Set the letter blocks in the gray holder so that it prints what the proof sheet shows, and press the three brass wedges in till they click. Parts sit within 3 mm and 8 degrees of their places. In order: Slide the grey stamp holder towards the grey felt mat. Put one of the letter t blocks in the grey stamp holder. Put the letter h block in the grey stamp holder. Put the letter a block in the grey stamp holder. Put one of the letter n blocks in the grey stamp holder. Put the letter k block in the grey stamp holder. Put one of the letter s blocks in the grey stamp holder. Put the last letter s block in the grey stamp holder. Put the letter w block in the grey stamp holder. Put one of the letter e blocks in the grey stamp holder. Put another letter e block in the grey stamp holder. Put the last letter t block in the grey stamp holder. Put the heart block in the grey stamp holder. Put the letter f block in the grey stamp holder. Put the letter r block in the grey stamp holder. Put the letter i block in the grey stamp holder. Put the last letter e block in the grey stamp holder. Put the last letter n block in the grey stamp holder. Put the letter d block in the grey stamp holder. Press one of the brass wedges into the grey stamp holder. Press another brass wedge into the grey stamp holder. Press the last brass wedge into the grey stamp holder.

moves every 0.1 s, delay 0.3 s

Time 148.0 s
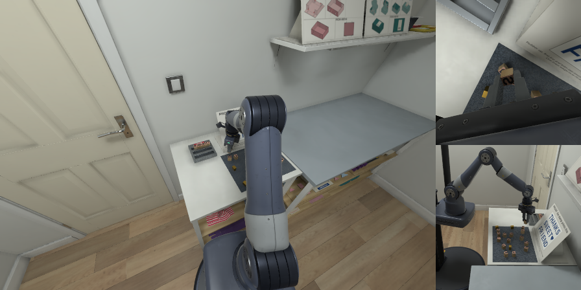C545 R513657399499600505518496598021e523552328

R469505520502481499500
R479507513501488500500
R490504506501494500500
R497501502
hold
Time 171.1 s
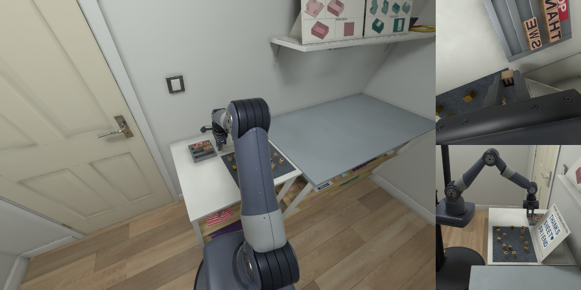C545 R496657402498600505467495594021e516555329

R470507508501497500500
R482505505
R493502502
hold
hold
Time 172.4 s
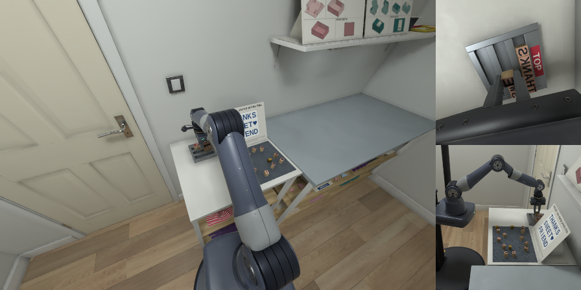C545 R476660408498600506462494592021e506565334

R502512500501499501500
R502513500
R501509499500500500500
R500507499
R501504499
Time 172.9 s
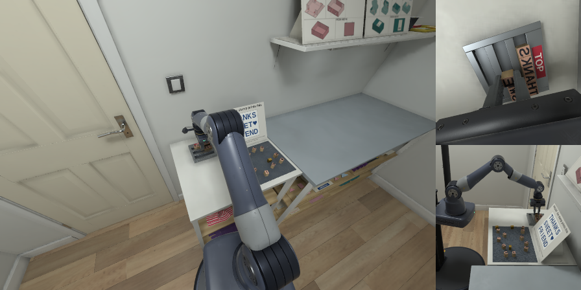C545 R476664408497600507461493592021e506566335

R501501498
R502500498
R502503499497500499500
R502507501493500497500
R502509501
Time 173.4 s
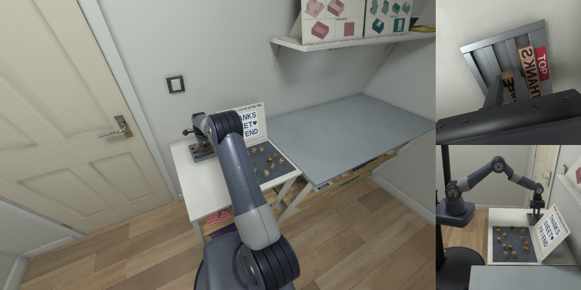C545 R476666408497600507461493592021e505567335

R502507500
hold
hold
R502500499500500500510
R502500499500500500508
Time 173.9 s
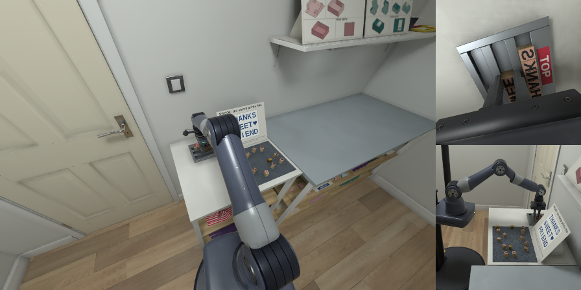C545 R477669409500600500461499592021e505572338

hold
hold
R501491499500500500505
R503477499
R517472496500498500500
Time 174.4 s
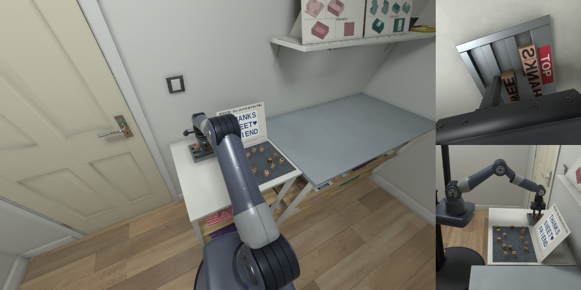C545 R477670409500600500461500592029e505572338

R537479491500497500500
R552488488500496500500
R557496487500494500500
R560500486500492500500
R559502486500493499500
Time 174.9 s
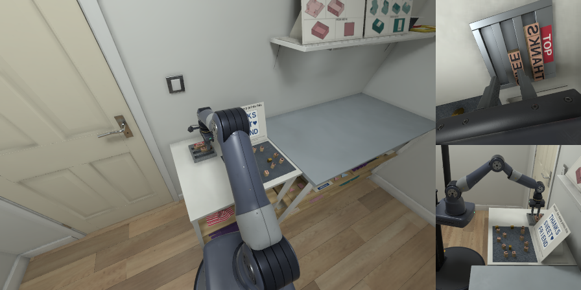C545 R494659405500600500456500590034e513561334

R556503486500494499500
R551504487
R541506489
R530507492
R518506495
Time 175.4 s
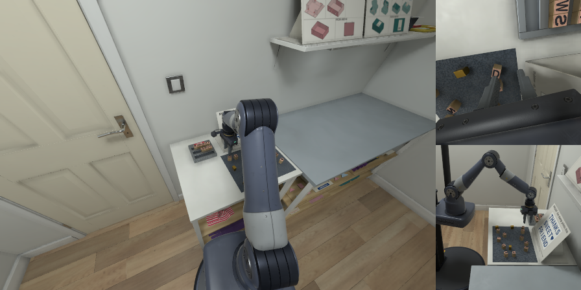C545 R523661398500600500447499585034e527553329

R509503498
hold
hold
hold
hold
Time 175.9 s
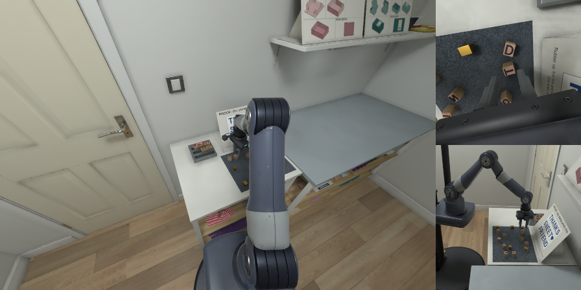C545 R530664396500600500447500585034e532553329

hold
R499499499
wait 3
R500507500
R500513500
R500515500
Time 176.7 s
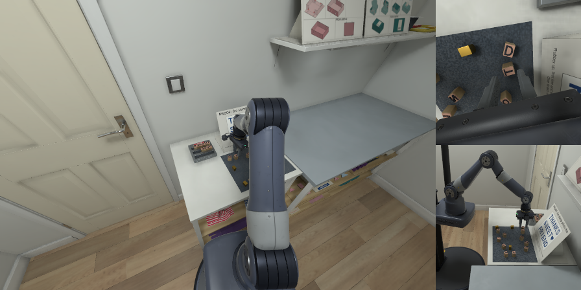C545 R529664396500600500447500585034e531553329

R500513500
R500510499
R501505499500500500466
R501501499
hold
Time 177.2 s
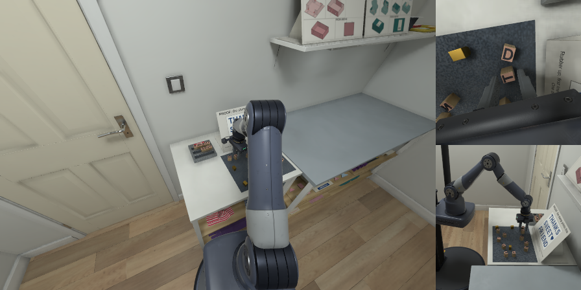C545 R529671396500600500447500585034e531556333

hold
R500497499
R500483499
R498469500500503500500
R488465502501517500500
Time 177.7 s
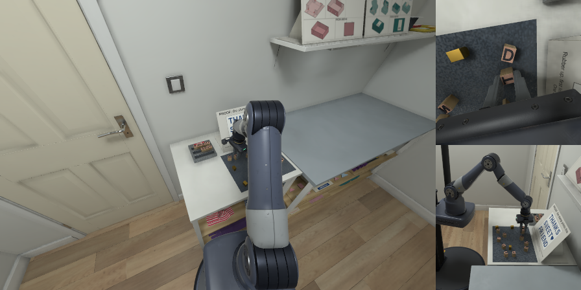C545 R529671396500600500447500585021e531557333

R476471503501533501500
R470481504500543501500
R470492504500545502500
R471499504501546502500
R474500504501546502500
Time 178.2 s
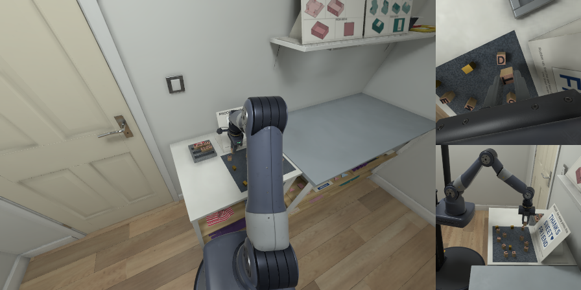C545 R519656398500600501497499600021e527551327

R475500503500547502500
R476499503500546502500
R478499503501546502500
R478500503501546502500
R477500503500546503500
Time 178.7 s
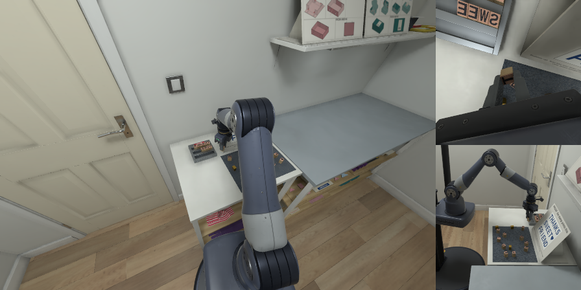C545 R506656401499600502568499573021e521553328

R478499503500545503500
R477499503500547503500
R476500503500547503500
R475500504500546504500
R474500504500546504500
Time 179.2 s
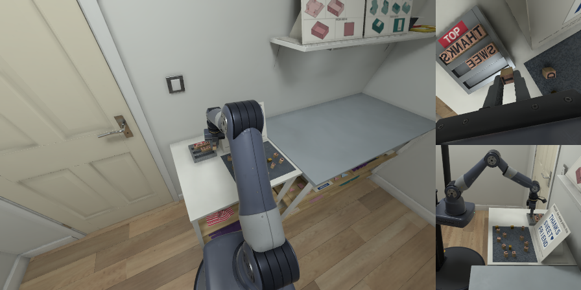C545 R494657403499600504600502495021e515556330

R471502504500547503500
R469503504500545503500
R471506504500536503500
R476507503500526503500
R487505501500514502500
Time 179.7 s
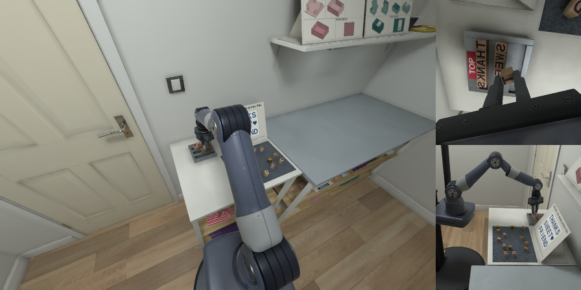C545 R478658405498600505561506421021e507561332

hold
R501498500
R502498500501500500500
hold
hold
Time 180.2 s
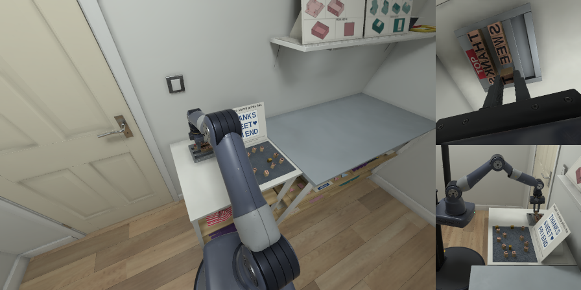C545 R471660406497600506539507408021e504565333

R501506499
R501512499
R502513499
R501510499500501500500
R501507499
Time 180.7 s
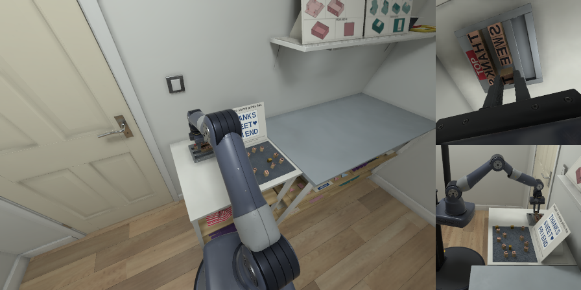C545 R471664406497600507539507408021e504565333

R501504499
R502501498
R502501497499500500500
R502503499496500498500
R502507501493500497500
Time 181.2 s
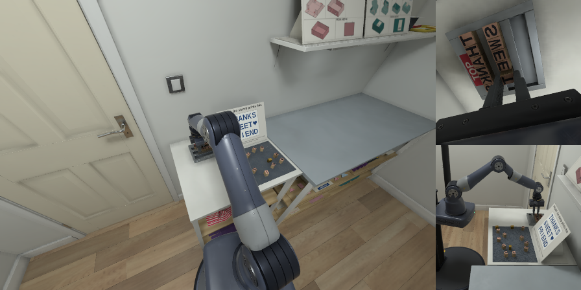C545 R472667406497600507538507408021e503567334

R502507501495500498500
R502504500
hold
hold
R502501499500500500510
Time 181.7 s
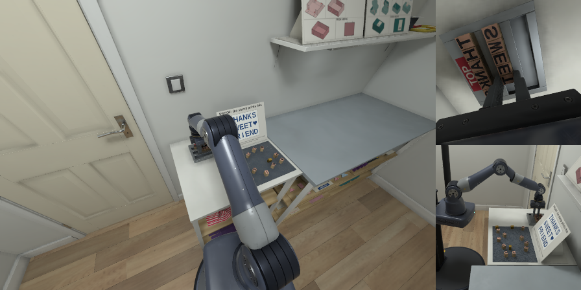C545 R472669407500600500538500408021e502572337

R502501499500500500508
hold
hold
R501491499500500500505
R504477499
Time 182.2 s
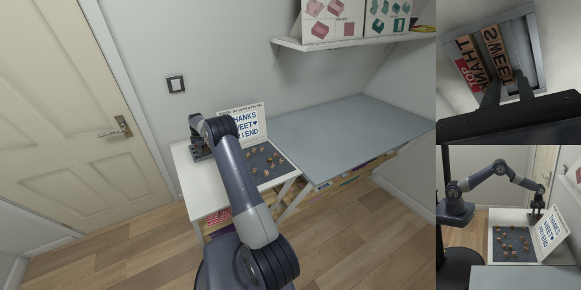C545 R472670407500600500538500408029e502572337

R518472497500504500500
R540478493500509500500
R555488492500512500500
R560495491500514500500
R563499491500515500500
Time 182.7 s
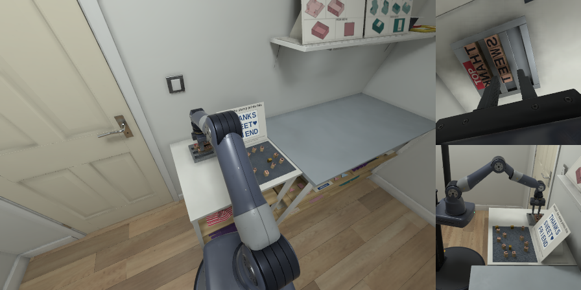C545 R481660405500600500532500405034e508564334

R562500491500516500500
R561500490500517500500
R562500490500518499500
R563500491500518499500
R562500491500518500500
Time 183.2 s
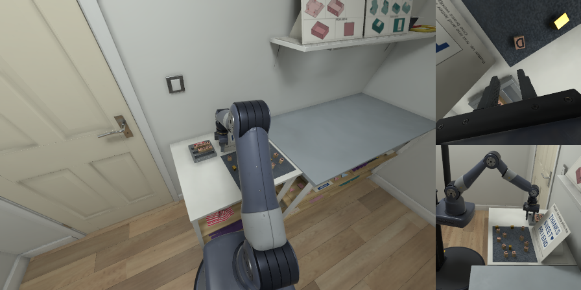C545 R514659401499600500503500400034e524555330

R562500490500518500500
R563500490500519499500
R563500490500519499500
R561501490500518500500
R561501491500518500500
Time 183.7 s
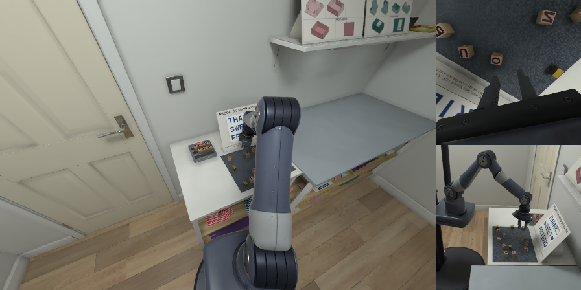C545 R548660396500600500469500405034e540552327

R561501491500517500500
R559501491500516499500
R554503491500514499500
R543505493500511499500
R532507495500508500500
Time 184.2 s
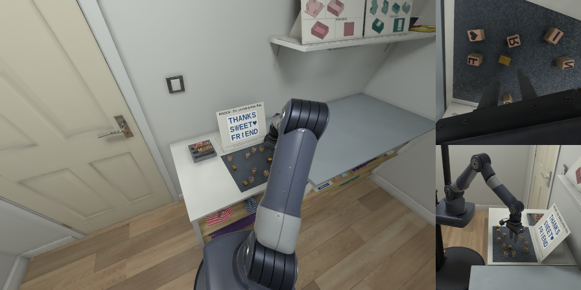C545 R581661391499600500439500421034e556554326

R518507497500504500500
R508503498
hold
hold
hold
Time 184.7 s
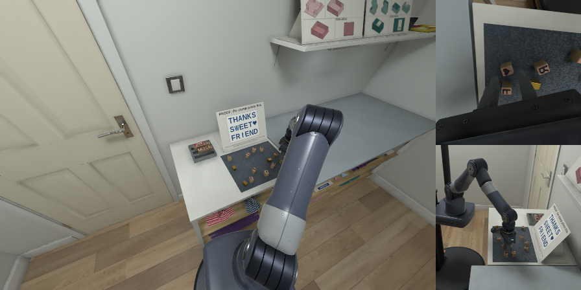C545 R596664389499600500430500429034e564558326

hold
R499506500
R500513500
R500515500
R500513500
R499509499
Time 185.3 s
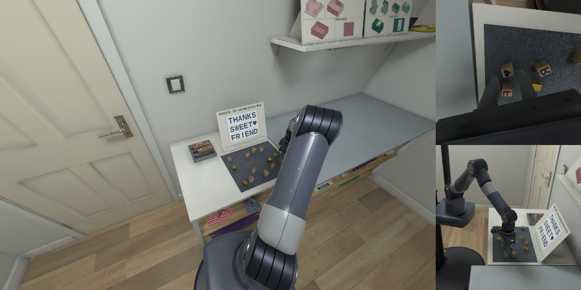C545 R596667389500600500430500429034e565559327

R500506499500500500466
hold
hold
hold
R500496499
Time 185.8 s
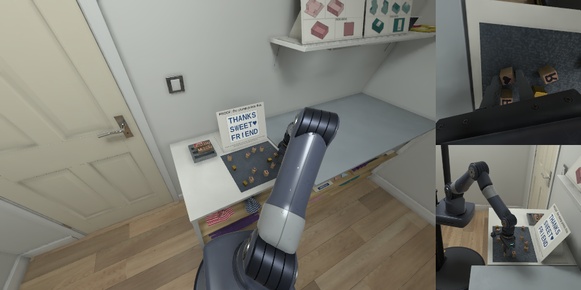C545 R596672389500600500430500429022e565561329

R500482499
R496468500
R478465502500495500500
R459469504500490500500
R444482506501486500500
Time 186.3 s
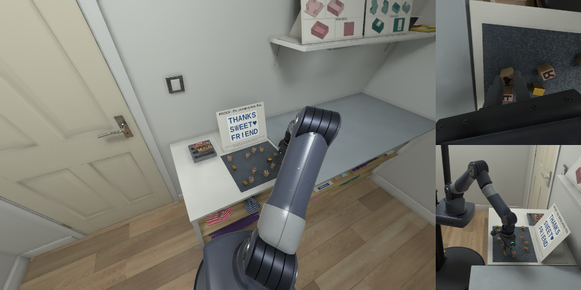C545 R595664389500600500430500429021e564558327

R437494507501484500500
R435499507501483501500
R435500507501482501500
R435500507501481501500
R434500507501481500500
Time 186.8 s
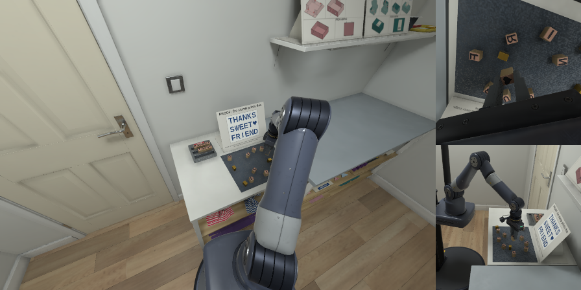C545 R566656393500600501451501413021e548550324

R434499507501481500500
R434500507502481501500
R435500507502481501500
R435500507502482500500
R436500507501482500500
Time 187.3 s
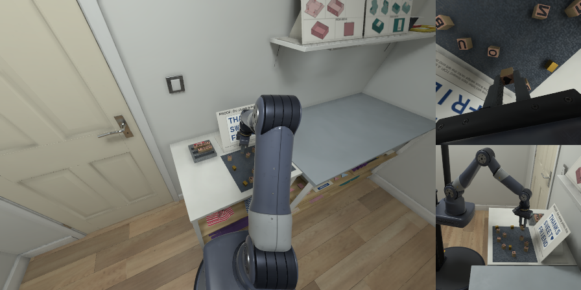C545 R530656397499600503485503401021e532549325

R436499507501483501500
R434499507501483501500
R436500506502484500500
R440502506502486500500
R447504506501488500500
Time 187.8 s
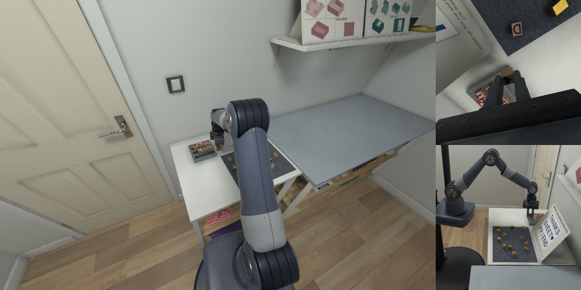C545 R494657401498600505519505402021e515555328

R459506504501491500500
R474507502501495500500
R487504501
R496501500500499501500
hold
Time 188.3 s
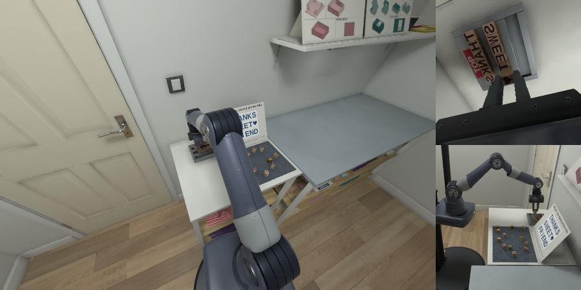C545 R469659404498600506538507408021e502564331

hold
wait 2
R502499499
hold
R502498500
hold
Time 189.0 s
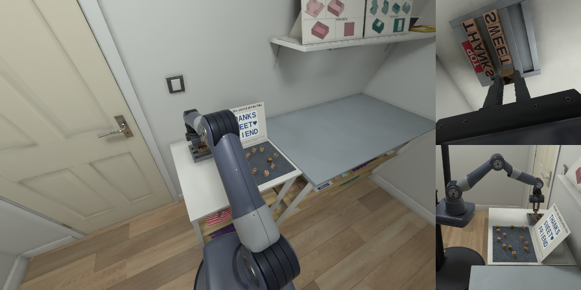C545 R467660405497600506539507408021e502564332

R501499499
hold
R501503499
R501509500
R501512500
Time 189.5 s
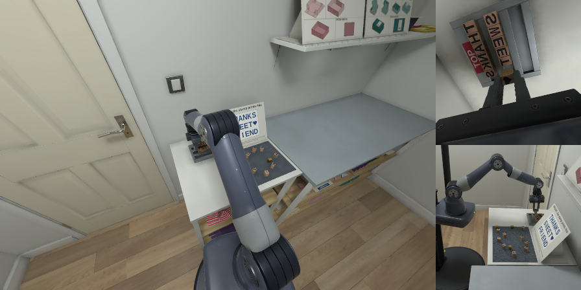C545 R468660405497600506539507408021e502564332

R501511499
R501508499
R500505499
R501502498
R502501497
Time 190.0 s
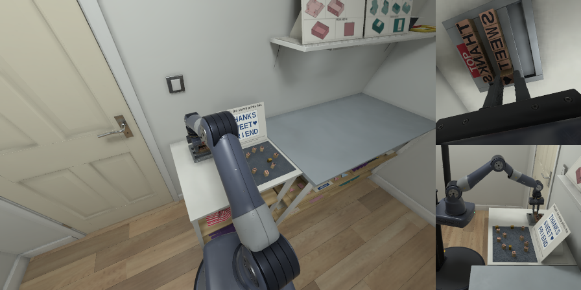C545 R468666405497600506539507408021e501567333

R502502499498500499500
R502506500494500497500
R503508501494500497500
R503508500
hold
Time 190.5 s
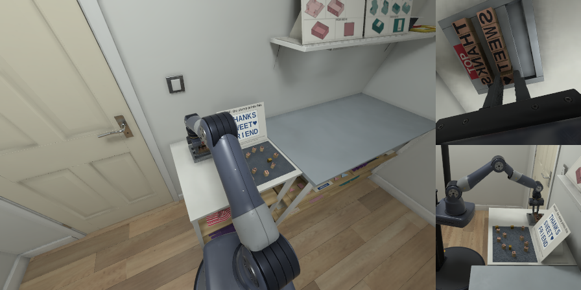C545 R468667405499600503539503408021e501569335

R502500499
hold
hold
R501500499500500500510
R501500499500500500508
hold
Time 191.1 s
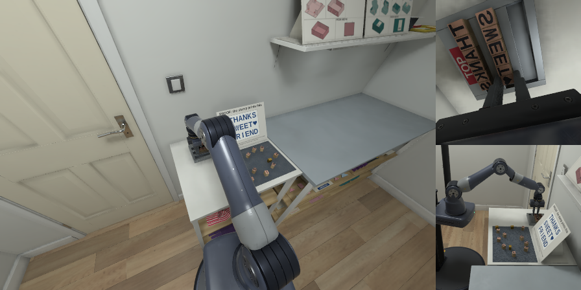C545 R468669405500600500539500408021e500572336

hold
R502491499500501500505
R504477499
R518471499500505500500
R539478498500511500500
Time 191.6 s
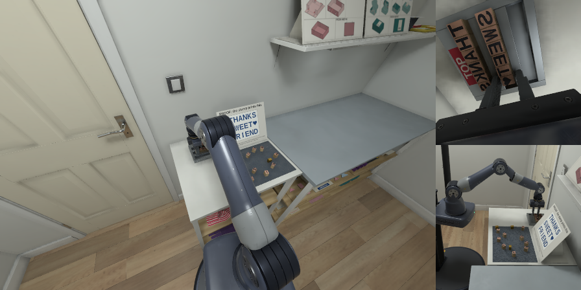C545 R469668405500600500538500408032e501571336

R556488497500516500500
R561495497500518500500
R561499497500519500500
R562500497500521500500
R561500496500522500500
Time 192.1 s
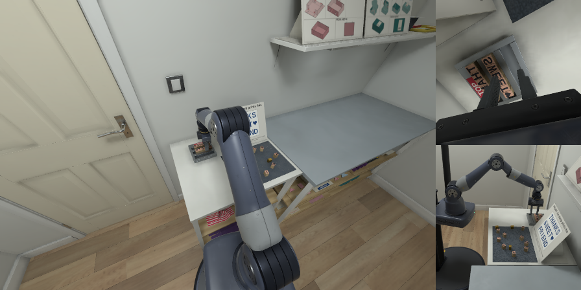C545 R490659404500600500517500402034e512560333

R562500496500523500500
R562500497500523500500
R562499497500524500500
R560500496500524499500
R561500496500524499500
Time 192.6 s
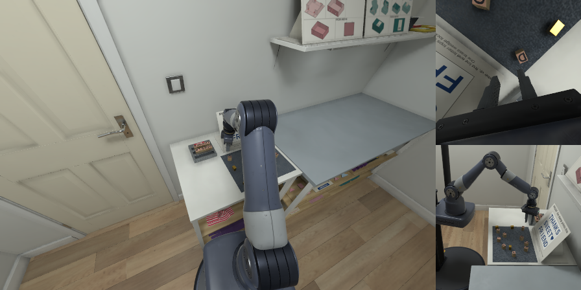C545 R524660403499600500475500403034e529555331

R562500497500523500500
R561500497500522500500
R561501496500522500500
R561501496500521499500
R559502496500519499500
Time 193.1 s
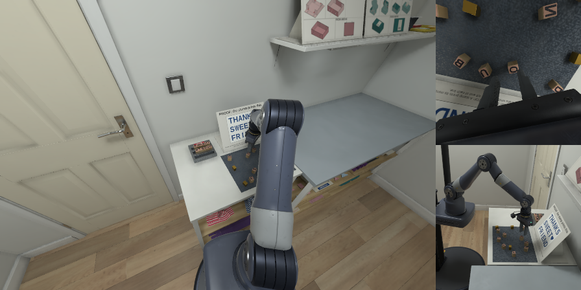C545 R557660401499600500435500424034e545555331

R552503497500516500500
R542505498500513500500
R530507498500509499500
R519506498500505499500
R508503499
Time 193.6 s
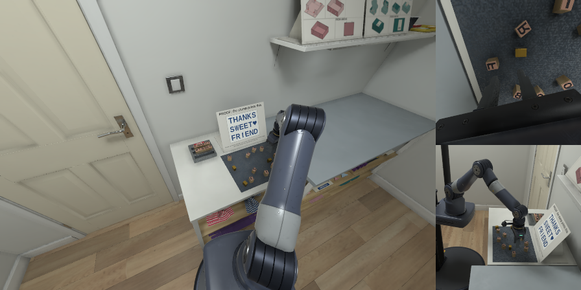C545 R586662400499600500414499450034e559561331

hold
hold
hold
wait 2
R498499499
hold
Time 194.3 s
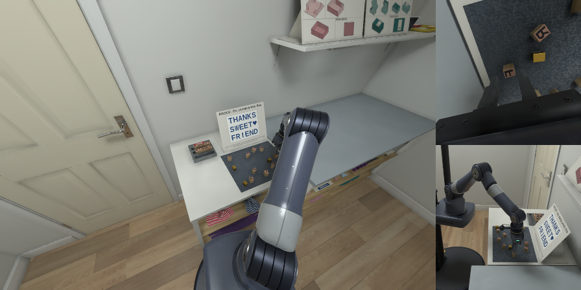C545 R591664399500600500411500454034e562563332

hold
hold
R500506499500501500500
R500513500
R500515500
R499513499
